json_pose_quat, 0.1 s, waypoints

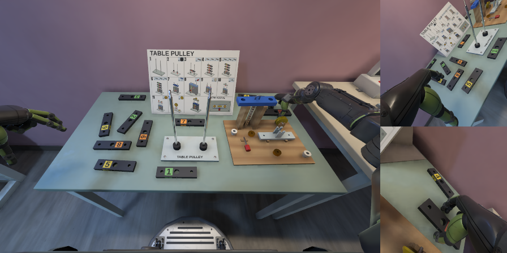R 649 -442 15, 3 -3 -100, 98 20 2, 56, tips 15 11 124, 24 82 126, 6 83 125, -10 40 66, -21 39 60. L 311 397 213, 0 0 -100, -90 43 0, 96, tips 15 12 123, 24 -105 124, 6 -106 125, -10 -40 66, -21 -39 60. Base. Head 0 49. Camera 99 1 517, 66 0 -75, 0 -100 0
{"right": {"position": [0.649, -0.442, 0.015], "rotation": [0.020, 0.631, 0.776, -0.003], "gripper": 0.056, "thumb": [0.015, 0.011, 0.124], "index": [0.024, 0.082, 0.126], "middle": [0.006, 0.083, 0.125], "ring": [-0.010, 0.040, 0.066], "little": [-0.021, 0.039, 0.060]}, "left": {"position": [0.311, 0.397, 0.213], "rotation": [0.001, 0.532, -0.847, 0.001], "gripper": 0.096, "thumb": [0.015, 0.012, 0.123], "index": [0.024, -0.105, 0.124], "middle": [0.006, -0.106, 0.125], "ring": [-0.010, -0.040, 0.066], "little": [-0.021, -0.039, 0.060]}, "base": [0.000, 0.000, 0.000], "head": [0.001, 0.848]}

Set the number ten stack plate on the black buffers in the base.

{"right": {"position": [0.649, -0.443, 0.014], "rotation": [0.020, 0.631, 0.775, -0.002], "gripper": 0.036, "thumb": [0.015, 0.016, 0.124], "index": [0.024, 0.077, 0.126], "middle": [0.006, 0.078, 0.125]}, "left": {"rotation": [0.002, 0.534, -0.845, 0.002], "index": [0.023, -0.106, 0.124], "ring": [-0.010, -0.040, 0.067], "little": [-0.021, -0.038, 0.061]}, "head": [0.005, 0.844]}
